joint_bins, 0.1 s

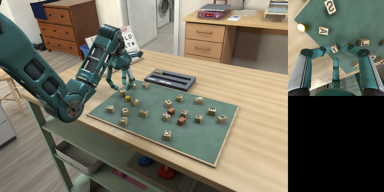R joints 3 14 115 17 -92 159, 486 9 60, 0 0 -100, -91 -41 0, 38, tips 0 -27 152, 23 14 153, -23 13 152. Torso joints 702. Base. Camera -90 -481 494, 69 46 -55, 52 -85 -6

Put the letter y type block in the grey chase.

127 127 128 128 129 128 66 128 128 128 128 128 128 128 128 128 128 128 128 128
